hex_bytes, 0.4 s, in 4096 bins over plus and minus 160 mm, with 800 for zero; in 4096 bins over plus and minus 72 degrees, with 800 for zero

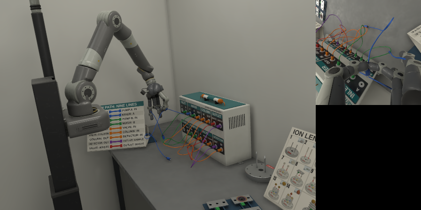R -17 460 1665, 30 88 -37, -58 47 66, 0, tips 0 -12 158, 30 94 177, 0 9 160, -30 85 182. Base. Camera 689, -3 25 97, 99 11 0

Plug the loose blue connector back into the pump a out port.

6279F9C2B77586D958FFF8008008008008008008008008008007D88187FC800804
